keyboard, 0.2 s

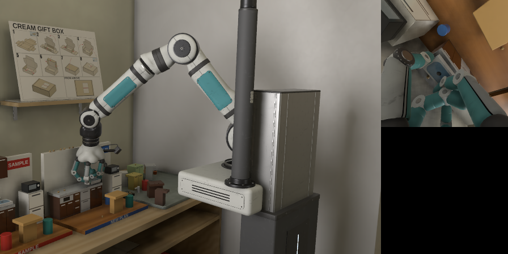R -361 415 1438, -6 98 20, -56 14 -81, 41, tips 0 -41 148, -13 3 121, 10 20 135, -9 20 135, 20 7 93. Base. Camera 534, 0 14 99, 100 -3 0

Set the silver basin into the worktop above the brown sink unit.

> f4 x15
